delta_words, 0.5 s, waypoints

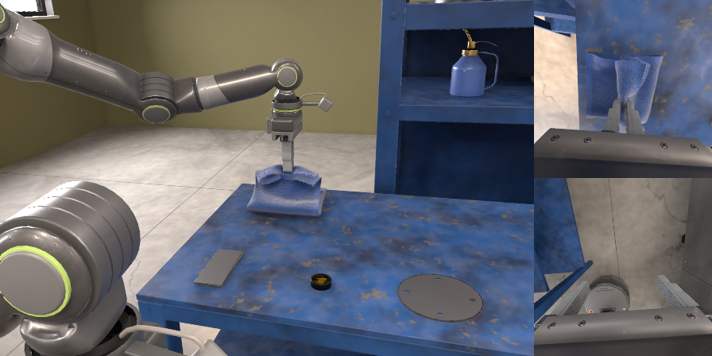R -123 339 245, 0 100 0, -29 0 -96, 110. L 36 355 1042, -1 100 0, -27 -1 -96, 9. Camera 453, -1 35 94, 100 4 0

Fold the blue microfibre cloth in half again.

R right 0 L right 2 down 2 away 7 tipaway 0 close 4
